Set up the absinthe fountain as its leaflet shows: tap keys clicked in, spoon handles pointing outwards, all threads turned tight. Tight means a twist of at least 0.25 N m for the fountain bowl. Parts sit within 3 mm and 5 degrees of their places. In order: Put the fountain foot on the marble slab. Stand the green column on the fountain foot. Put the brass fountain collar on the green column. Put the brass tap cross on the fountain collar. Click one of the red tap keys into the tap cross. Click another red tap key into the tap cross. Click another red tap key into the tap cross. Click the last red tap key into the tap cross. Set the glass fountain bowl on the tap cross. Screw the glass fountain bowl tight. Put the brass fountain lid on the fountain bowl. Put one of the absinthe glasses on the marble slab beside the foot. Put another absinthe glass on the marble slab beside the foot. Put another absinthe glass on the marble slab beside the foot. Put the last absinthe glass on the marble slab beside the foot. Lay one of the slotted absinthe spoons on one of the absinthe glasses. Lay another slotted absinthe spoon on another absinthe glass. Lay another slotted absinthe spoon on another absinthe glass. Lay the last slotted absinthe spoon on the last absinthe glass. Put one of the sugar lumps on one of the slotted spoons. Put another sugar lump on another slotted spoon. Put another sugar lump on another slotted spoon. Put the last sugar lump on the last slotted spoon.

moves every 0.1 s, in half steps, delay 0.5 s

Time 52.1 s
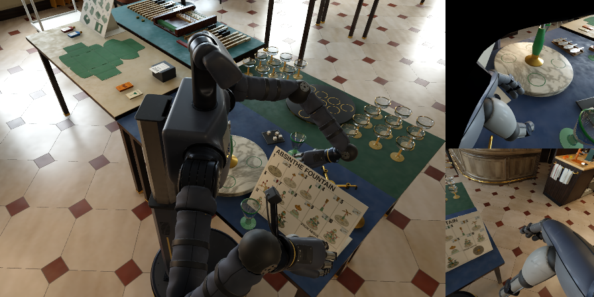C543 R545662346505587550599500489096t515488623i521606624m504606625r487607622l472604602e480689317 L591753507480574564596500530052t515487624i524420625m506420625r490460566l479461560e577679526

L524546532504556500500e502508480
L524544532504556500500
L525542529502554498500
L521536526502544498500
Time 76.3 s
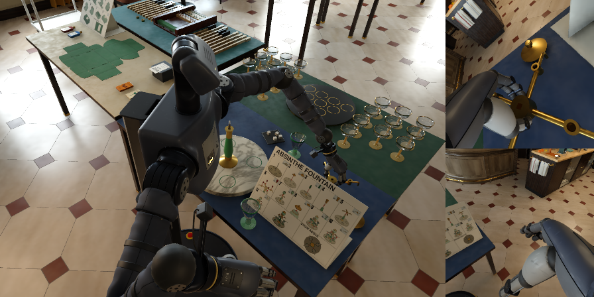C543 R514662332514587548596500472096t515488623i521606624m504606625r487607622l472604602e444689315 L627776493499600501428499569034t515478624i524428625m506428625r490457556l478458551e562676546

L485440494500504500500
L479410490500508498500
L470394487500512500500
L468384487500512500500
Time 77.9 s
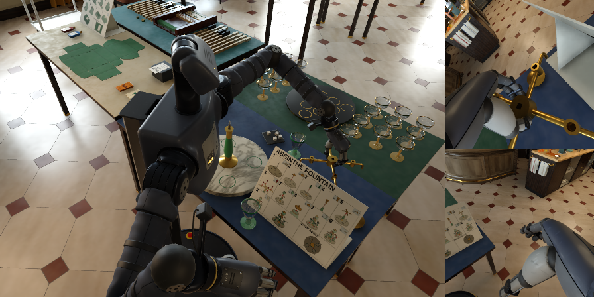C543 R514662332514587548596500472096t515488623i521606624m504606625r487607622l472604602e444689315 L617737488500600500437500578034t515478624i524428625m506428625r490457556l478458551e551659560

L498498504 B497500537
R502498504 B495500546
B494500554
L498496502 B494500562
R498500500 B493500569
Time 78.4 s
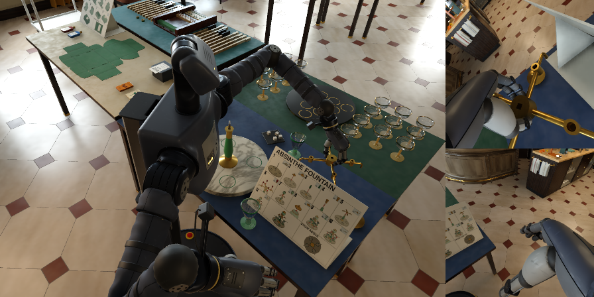C543 R515662333513587548596500473096t515488623i521606624m504606625r487607622l472604602e446689315 L616737491500600500436500577034t515478624i524428625m506428625r490457556l478458551e549659562

L498498502t501472491i499515496 B492499574
B492499577
B492499579
R498500500 B492499580
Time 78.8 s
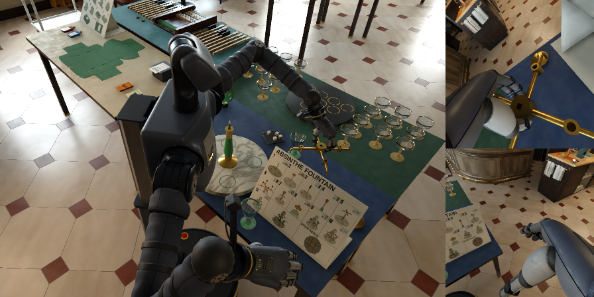C543 R529662342507587550599500486096t515488623i521606624m504606625r487607622l472604602e462689314 L607738511500600500426500568034t515478624i524428625m506428625r490457556l478458551e531659572

B492499579
B492499576
B493499573
B494499568
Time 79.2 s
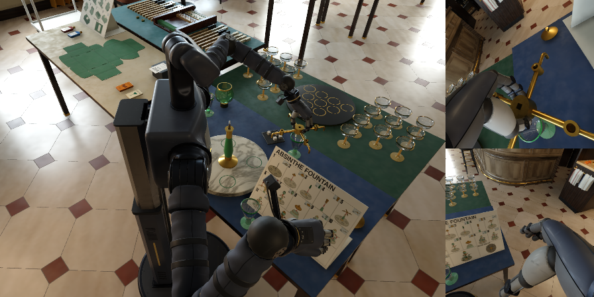C543 R548662359496587550600500508096t515488623i521606624m504606625r487607622l472604602e488689318 L587737542500600500413500550034t514478624i524429625m506428625r490457556l478458551e500659585

B494499561
R500500498 B494499553
B495500544
L502496496t504472491 B497500535
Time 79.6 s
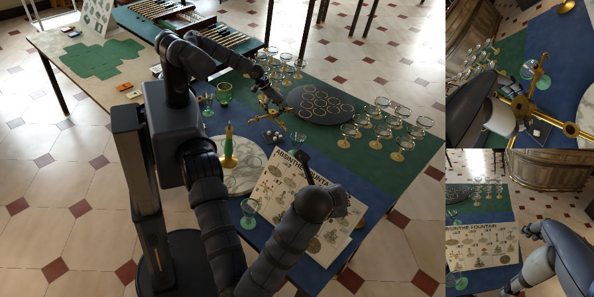C543 R564662386483587547594501534096t515488623i521606624m504606625r487607622l472604602e521689331 L555737572500600500403500525034t514478624i524429625m506428625r490457556l478458551e455659591

R500500496 B498500525
B499500515
R502500496 L504498500
R500500496
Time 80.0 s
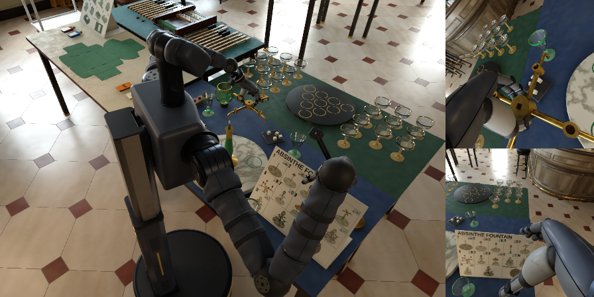C543 R571662403475587543587501549096t515488623i521606624m504606625r487607622l472604602e534689341 L531738586500600500400500510034t514478624i524429625m506428625r490457556l478458551e434659589

hold
hold
hold
L493484477500510500500
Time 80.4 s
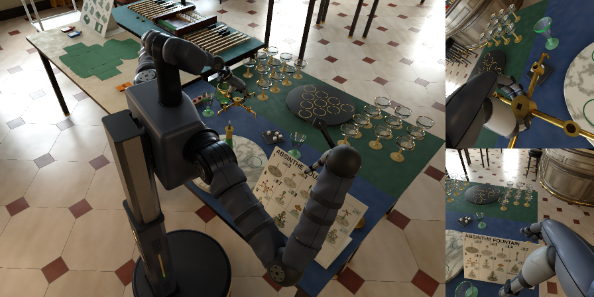C543 R573662412472587541583500555096t515488623i521606624m504606625r487607622l472604602e542689347 L519737591500600500400500502034t515478624i524429625m506428625r490457556l478458551e422659586

L489466451500524500500
L484448423500534500500
L480438406500542500500
L481436397500542500500
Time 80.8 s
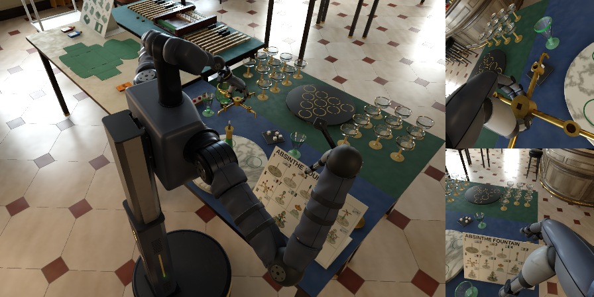C543 R573662412472587541583500555096t515488623i521606624m504606625r487607622l472604602e542690347 L520737591500600500400500502034t515478624i524429625m506428625r490457556l478458551e422659586

L485436399500538500500
L489438397500534500500e506480499
L493440394498530502500e514476502
L490448390498532502500e523476504
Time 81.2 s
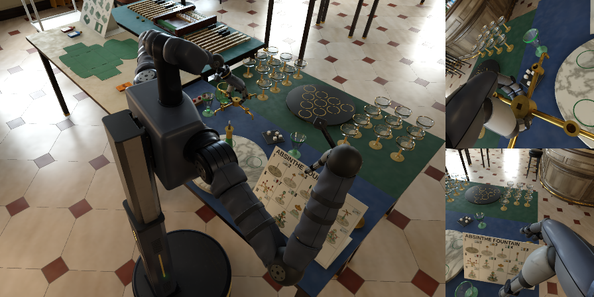C543 R573662412472587541583500555096t515488623i521606624m504606625r487607622l472604602e542690347 L518731582500600500401500517034t515478624i524429625m506428625r490457556l478458551e419659586

L484458391500534502500e526478503
L479468396500534500500e530478501
L476482408498530500500
L484506441498520500500
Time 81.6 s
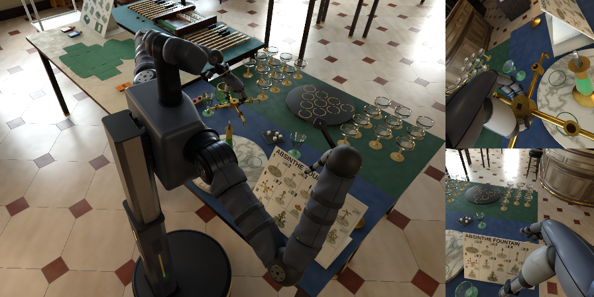C543 R573662412472587541583500555096t515488623i521606624m504606625r487607622l472604602e542689347 L514718560500600501410500544034t515478624i524429625m506428625r490457556l478458551e417656585

L493524473498510500500
L497520492
hold
L500498500500500500500
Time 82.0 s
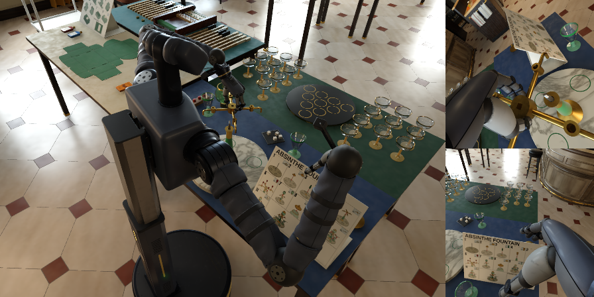C543 R573662412472587541583500555096t515488623i521606624m504606625r487607622l472604602e542690347 L511709537500600501424499565034t515478624i524429625m506428625r490457556l478458551e422651586

hold
L500500500
L500508502500498502500
L500514502500496502500
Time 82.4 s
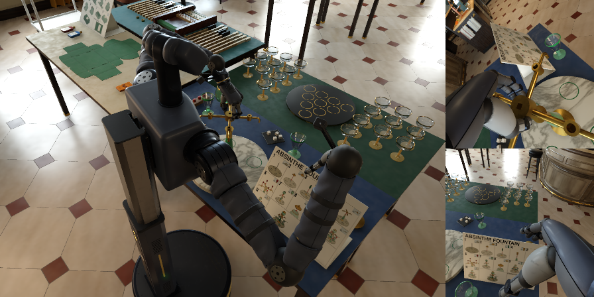C543 R573662412472587541583500555096t515488623i521606624m504606625r487607622l472604602e542689347 L509712528500600501430499572034t515478624i525429625m506428625r490457556l478458551e426651586

L500518502
L500522500
L500526500
L498530498
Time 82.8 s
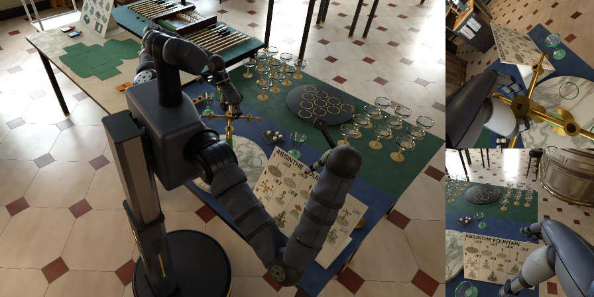C543 R573662412472587542583500555096t515488623i521606624m504606625r487607622l472604602e542689347 L509712528500600501430499572034t515478624i525429625m506428625r490457556l478458551e426651586

L500530500
L500530500
L500524500
L498518498t503478494i498511497m500511496
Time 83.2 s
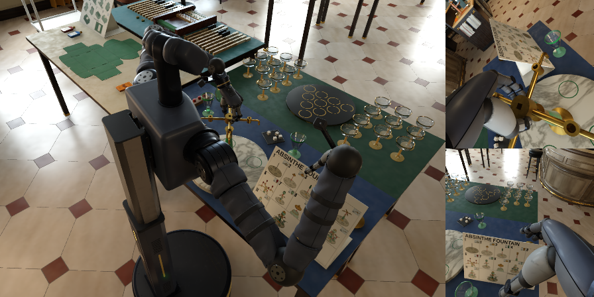C543 R573662412472587541583500555096t515488623i521606624m504606625r487607622l472604602e542690347 L509716529499600501429499571034t515478624i525429625m506428625r490457556l478458551e427653586

L498510498t501492499i499504499m500504499
L500504500t500501500i500499500m500499500
Lt500502500i501498500m500498500
Lt500502500i500497500m500496500
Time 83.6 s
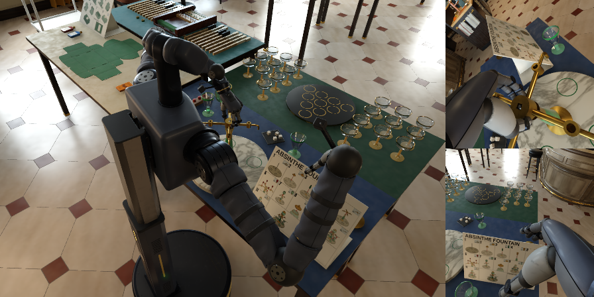C543 R573662412472587541583500555096t515488623i521606624m504606625r487607622l472604602e542690347 L509723529499600501429499571034t515478624i525429625m506428625r490457556l478458551e428655587

Lt500503500i500496500m500496500
L500496500t500507500i500494500m500494500r500500503l501502503e500490500
L500476500t500505500i500496500m500497500r500501504l500501503
L500456498m500498500r500502507l501502505
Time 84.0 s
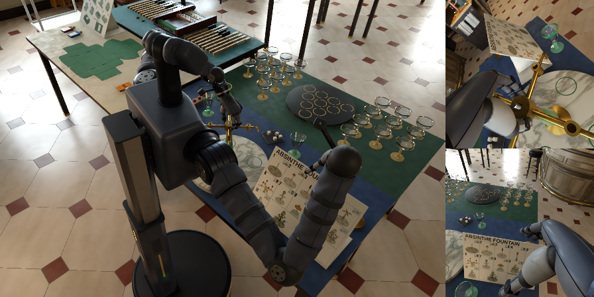C543 R573662412472587541583500555096t515488623i521606624m504606625r487607622l472604602e542689347 L509726529499600501429499571037t515479625i524428625m506428625r490457556l478458551e429656587

L500448498i499499500r500501504l500501503
L500452500r500500504
L498470500t500499500r500500502l500500502
Lr500500502
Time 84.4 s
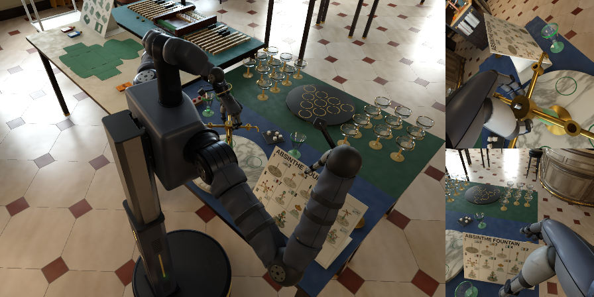C543 R573662412472587541583500555096t515488623i521606624m504606625r487607622l472604602e542690347 L509726529499600501429499571045t515483625i524423625m506423625r490457556l478458551e429655587

Lr500500502
Ll500500502
Lr500501501
hold
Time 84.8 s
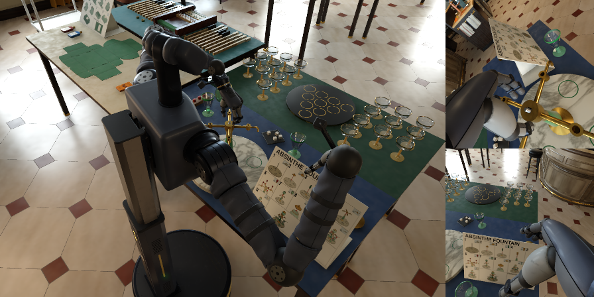C543 R573662412472587542583500555096t515488623i521606624m504606625r487607622l472604602e542690347 L509716529499600501429499571051t515486625i524421625m506421625r490459563l478460556e427652586

Ll501501501
L500500502
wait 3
L493476509500494500500t500495500i500508500m500508500
L484446518500488500500i500510500m500510500
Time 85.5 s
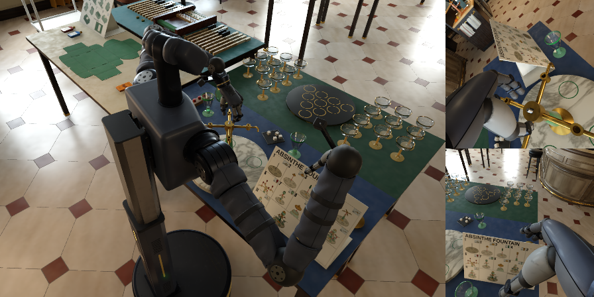C543 R573662412472587542583500555096t515488623i521606624m504606625r487607622l472604602e542690347 L509715529499600501429499571050t515486625i524421625m506421625r490460566l478461559e426652586

L475416529500484500500t500495500i500505500m500505500
L470398535500480500500t500496500i500504500m500504500e436484485
L468390540500478500500t500496500
L468390544500476500500t500496500
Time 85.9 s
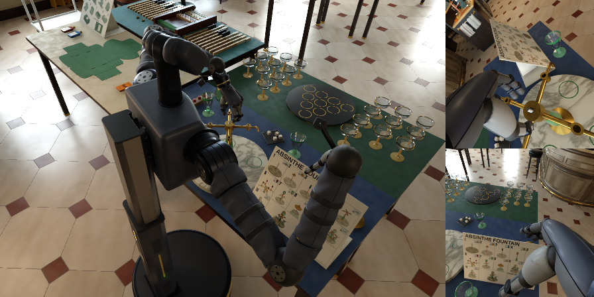C543 R573662412472587541583500555096t515488623i521606624m504606625r487607622l472604602e542690347 L509714529499600501429498570050t515485625i524421625m506421625r490460566l479461560e426652586

L469392548500474502500t500494499i500503500m500503499l500500499
L470396554500474502500t500498500i500500501m501500500l500499500
L473414571500472502500i500499500m500499500
L479438585500470500500i500499500
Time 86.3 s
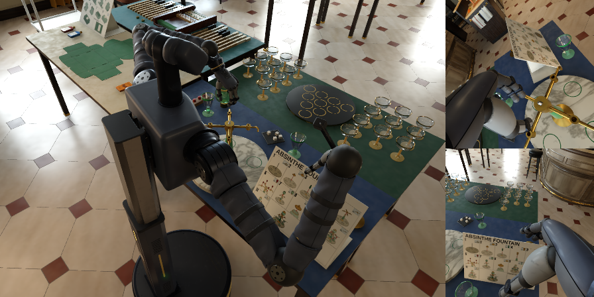C543 R573662412472587542583500555096t515488623i521606624m504606625r487607622l472604602e542690347 L503695536500600501420499560035t515480625i524429625m506429625r490460566l479461560e415650584

L485462582500472500500
L491480569500478502500l500501500
L496492541500488502500
L500498514
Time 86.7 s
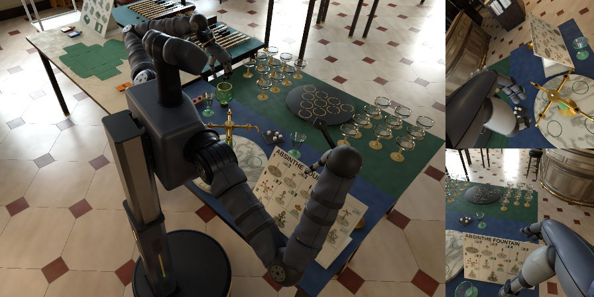C543 R573662412472587542583500555096t515488623i521606624m504606625r487607622l472604602e542690347 L497673547500600501410499544028t515475624i524431626m507432625r490460566l479461559e405650581

hold
hold
hold
L500500500
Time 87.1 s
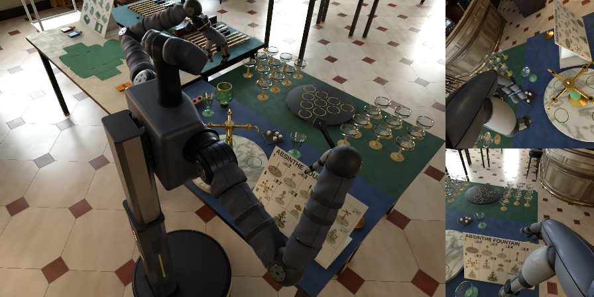C543 R573662412472587542583500555096t515488623i521606624m504606625r487607622l472604602e542690347 L494666563499600500404499527030t515476625i524431625m506430625r490460566l479461560e401652580

hold
Le507512505
hold
Le507514505
Le511518507
L500500500
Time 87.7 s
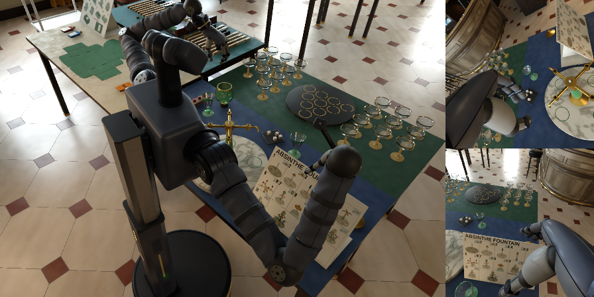C543 R573662412472587541583500555096t515488623i521606624m504606625r487607622l472604602e542690347 L494665563499600500404499527030t515476625i524431625m506430625r490460566l479461560e401652580

Le513514507
hold
Le511518507
Le515522508
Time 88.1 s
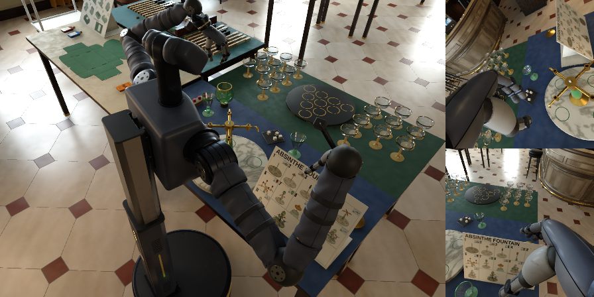C543 R573662412472587542583500555096t515488623i521606624m504606625r487607622l472604602e542690347 L494665563499600500404499527030t515476625i524431625m506430625r490460566l479461560e403654581

Le517522508
Le515520506
Re500500498 Le519522506
Re498498498 Le523528508
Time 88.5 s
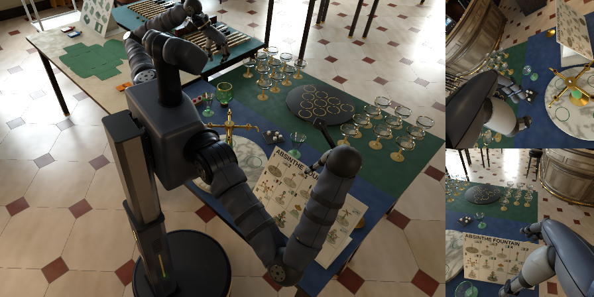C543 R573662412472587541583500555096t515488623i521606624m504606625r487607622l472604602e542690347 L494666563499600500404499527030t515476625i524431625m506430625r490460566l479461560e405657582

Le529532507
Le531534507
Le537536506
Le545542505
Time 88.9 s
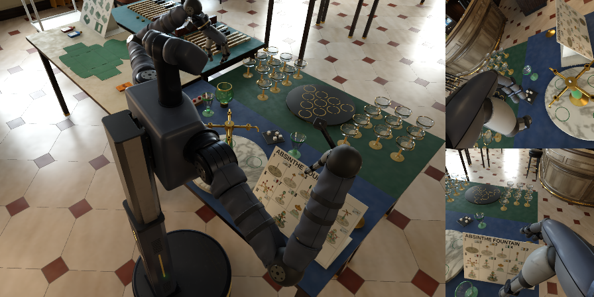C543 R573662412472587541583500555096t515488623i521606624m504606625r487607622l472604602e542690347 L494666563499600500404499527030t515476625i524431625m506430625r490460566l479461560e408662583

Le553546504
Le543534503
hold
hold
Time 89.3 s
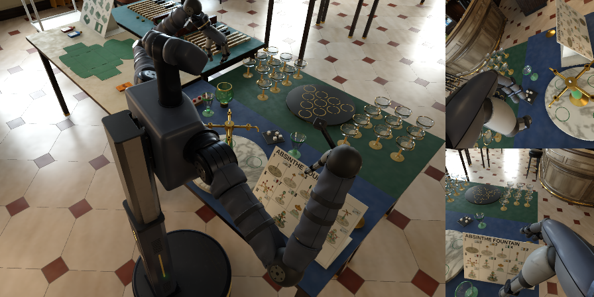C543 R573662412472587542583500555096t515488623i521606624m504606625r487607622l472604602e542689347 L494665563499600500404499527030t515476625i524431625m506430625r490460566l479461560e413668585

hold
hold
L494520517500494500500e455494493
L488542536500488500500e422496484
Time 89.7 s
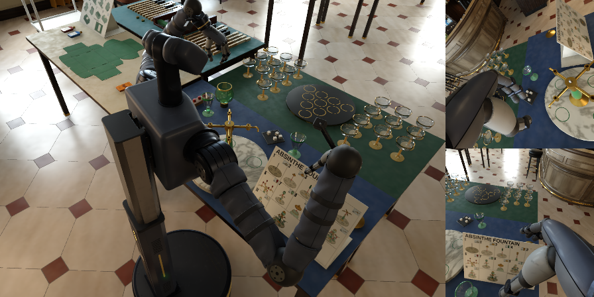C543 R573662412472587541583500555096t515488623i521606624m504606625r487607622l472604602e542689347 L494666563499600500404499527030t515476625i524431625m506430625r490460566l479461560e423677585

L481550546500484500500e415498479
L479552547500484498500e417498475
L479554547502484500500e433504475
L480560552502482500500e465546476
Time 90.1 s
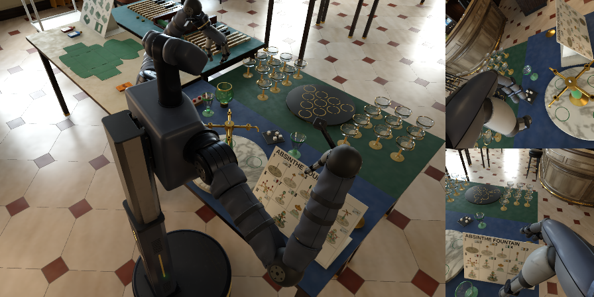C543 R573662412472587542583500555096t515488623i521606624m504606625r487607622l472604602e542689347 L494666563499600500404499526030t515476625i524431625m506430625r490460566l479461560e420677585

L479572563500480500500e487582473
L471584571500476500500
L468588576500474500500
L466590578500474502500
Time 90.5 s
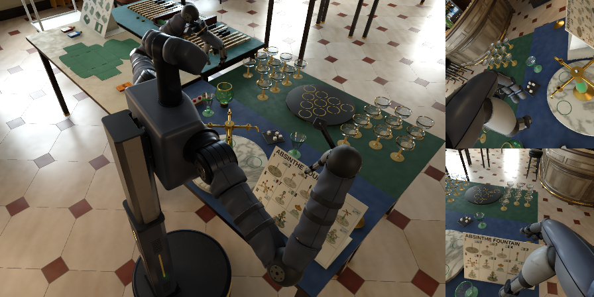C543 R573662412472587541583500555096t515488623i521606624m504606625r487607622l472604602e542689347 L490675572499600499401499516030t515476625i524431625m506430625r490460566l479461560e406676581

L468590578500474502500
L470590576502474502500
L472590575502474500500
L470590578500474500500
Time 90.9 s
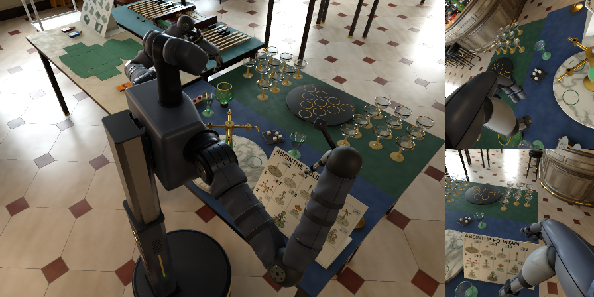C543 R574662412472586542583500555096t515488623i521606624m504606625r487607622l472604602e542689347 L486690585500600500400500502030t515476625i524431625m506430625r490460566l479461560e401690575

L470590578500474500500
L470590578502474500500
L472590577502474500500
L472592577502474502500
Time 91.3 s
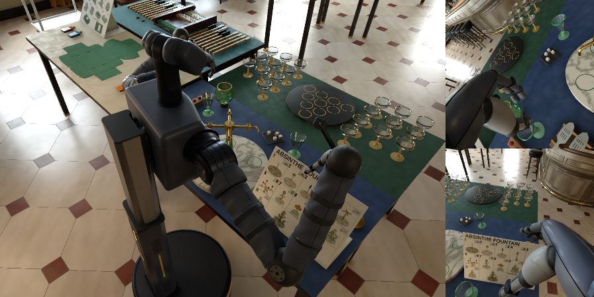C543 R573662412472587542583500555096t515488623i521606624m504606625r487607622l472604602e542689347 L478709602500600500402500482030t515476625i524431625m506430625r490460566l479461560e398704567

L472592575500474502500
L472590577500474500500
L472590577502474498500
L474590575502474500500
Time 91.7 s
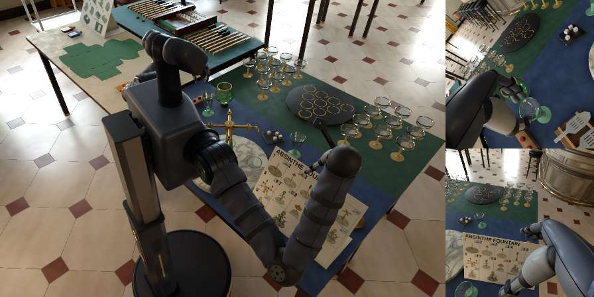C543 R573662412472587542583500555096t515488623i521606624m504606625r487607622l472604602e542689347 L472728619500600500407500463030t515476625i524431625m506430625r490460566l479461560e397711561

L476588573502476500500
L482582558502480500500
L491574533502488500500
L500552514
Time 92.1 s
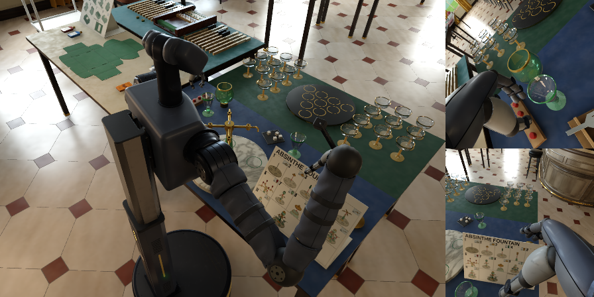C543 R573662412472587542583500555096t515488623i521606624m504606625r487607622l472604602e542689347 L465748636500600499416499446030t515476625i524431625m506430625r490460566l479461560e401714560

L504524502
hold
hold
L502500500
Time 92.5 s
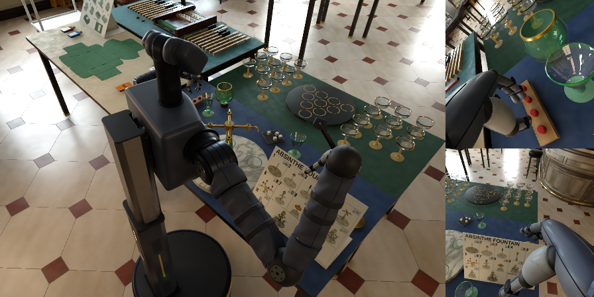C543 R573662412472587542583500555096t515488623i521606624m504606625r487607622l472604602e542689347 L459767651500600499427500432030t515476625i524431625m506430625r490460566l479461560e410716563

L502512502
L502534502500498500500
L504544502
L502536500
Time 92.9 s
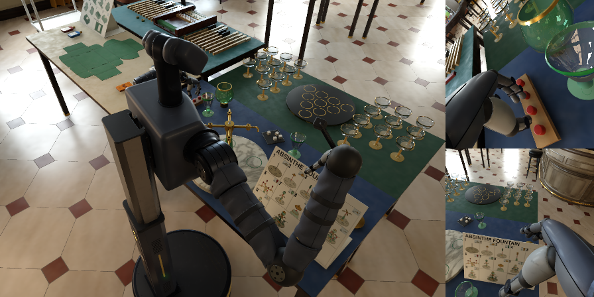C543 R573662412472587542583500555096t515488623i521606624m504606625r487607622l472604602e542689347 L458773652500600500428500431030t515476625i524431625m506430625r490460566l479461560e413717563

L500522500t500494500i500505500m500505500
L500512500
Lt500494500i500506500m500504501
Lt500495500i500506500m500505500
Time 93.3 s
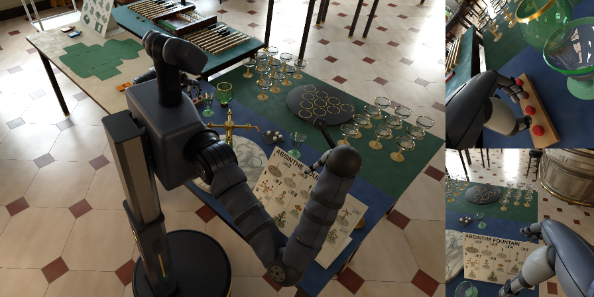C543 R573662412472587542583500555096t515488623i521606624m504606625r487607622l472604602e542689347 L459777653500600500428500430030t515476625i524431625m506430625r490460566l479461560e415718563

Lt500495500i500506500m500505500
Lt500495500i500506500m500505500
Lt499500500i500506500m500505500
Lt500498499i500503500m501500500
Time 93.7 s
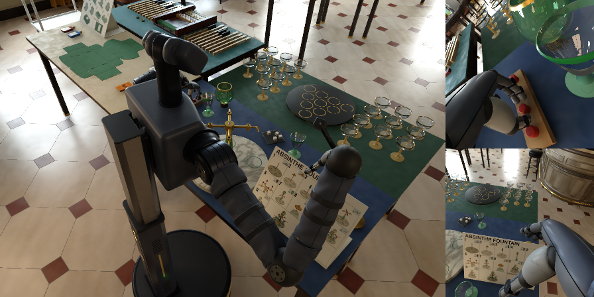C543 R573662412472587542583500555096t515488623i521606624m504606625r487607622l472604602e542689347 L459782653501600501429501430021t515471625i524435626m506434625r490460566l479461560e418718564

Lt500492498i499503499m500502499
Lt501485496i499504498m500504498r500500497l501499498
Lt502483494i499506497m500506497
Lt502484495r500500497l501500497
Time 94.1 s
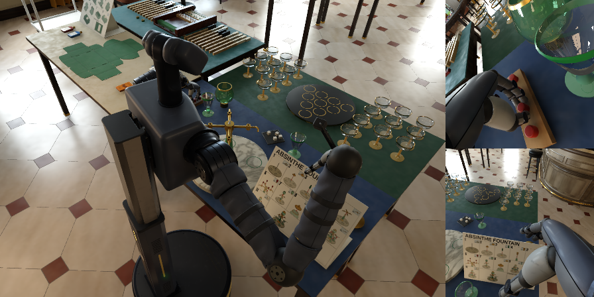C543 R573662412472587542583500555096t515488623i521606624m504606625r487607622l472604602e542689347 L459782653500600501429501430012t515467625i524441626m506439625r490460566l479461560e418719564

L500496500i498508497m500508497r500500497l500500497
L500488500
L500476500r500500497l500500498
L498462500r500500497l501499498
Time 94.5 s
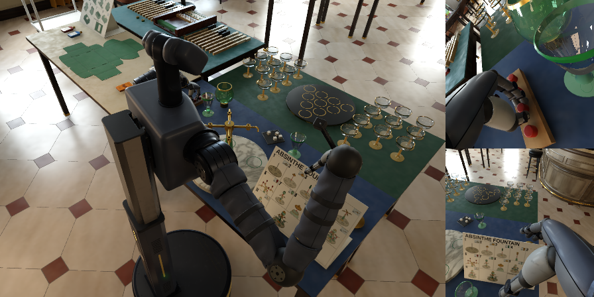C543 R573662412472587542583500555096t515488623i521606624m504606625r487607622l472604602e542689347 L459782653500600500429500430010t515466625i524443626m506440625r490460565l479461559e418719564

L498460500t501487496i499506498m499507497l501499498
L500466500t501489497m499506498r500499498l500499498
L500478500498500500500i499505498l500500498
Lm500506497r499499498l500499498
